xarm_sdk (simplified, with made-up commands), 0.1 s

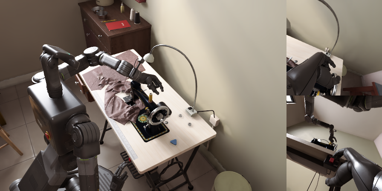R 214 -225 664, 96 28 -5, 4 2 100, 73, tips 15 3 124, 24 91 126, 6 91 125, -10 40 66, -22 39 60. L 499 -182 1085, 8 -84 -54, -93 -25 26, 18, tips 16 -24 124, 15 -70 125, 7 -44 74, -9 -40 66, -22 -39 60. Base. Camera -204 -904 1967, 47 57 -67, 77 -63 0
right.set_servo_cartesian([213.9, -224.7, 664.1, 92.7, 0.6, 106.2])
right.set_gripper_position(646)
right.move_thumb(15.3, 3.1, 124.3)
right.move_index(23.7, 91.0, 125.6)
right.move_middle(6.4, 91.0, 125.2)
right.move_ring(-9.8, 40.0, 65.7)
right.move_little(-21.6, 39.3, 59.7)
left.set_servo_cartesian([499.0, -181.6, 1084.9, 154.3, -52.9, -53.8])
left.set_gripper_position(162)
left.move_thumb(15.6, -23.5, 124.1)
left.move_index(15.3, -70.1, 125.5)
left.move_middle(6.6, -43.6, 73.9)
left.move_ring(-9.5, -39.9, 66.2)
left.move_little(-21.6, -39.1, 59.6)
base.move(0.0, 0.0, 0.0)

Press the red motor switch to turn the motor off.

right.set_servo_cartesian([213.7, -224.6, 684.4, 92.7, 0.6, 106.2])
right.set_gripper_position(645)
right.move_thumb(15.2, 2.2, 123.7)
right.move_index(23.3, 91.0, 125.9)
right.move_middle(6.5, 90.8, 125.1)
right.move_ring(-9.9, 40.2, 65.4)
right.move_little(-21.5, 39.3, 59.8)
left.set_servo_cartesian([498.6, -181.5, 1085.2, 154.3, -52.9, -53.7])
left.set_gripper_position(164)
left.move_thumb(15.6, -23.2, 124.0)
left.move_index(15.2, -70.5, 125.3)
left.move_middle(6.6, -43.7, 74.1)
left.move_ring(-9.5, -40.0, 65.9)
left.move_little(-21.1, -39.9, 59.1)
base.move(0.0, -0.1, 0.0)
